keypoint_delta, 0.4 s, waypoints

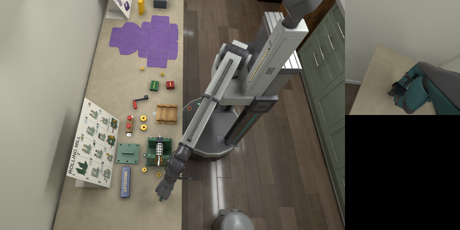R 48 1318 211, 0 100 0, -48 0 -87, 22, tips 15 25 122, 23 62 123, 5 62 122, -8 28 66, -17 31 57. Base. Camera 1370, 6 88 47, 100 -6 0

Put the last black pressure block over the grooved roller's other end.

R497448510492500489510500511t502522493i499490498m500489495r500500497l500500499 B500500500
